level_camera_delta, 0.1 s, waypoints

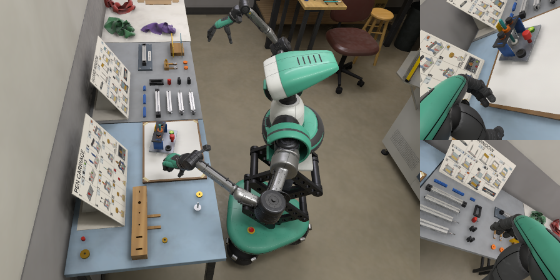R 114 958 1620, 0 100 -1, -99 0 11, 96, tips 15 -12 123, 21 106 124, 4 106 125, -13 107 122, -28 104 102. L -79 1173 897, -6 100 4, 73 7 -68, 41, tips 15 -19 124, 24 -75 125, 6 -75 125, -10 -40 66, -22 -39 59. Base. Camera 1286, 5 73 68, 100 -6 0

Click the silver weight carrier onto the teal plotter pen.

R499500500501500500500 L566528420500523499503t500502500i500500500m500499500r500500499l500500500 B500500500
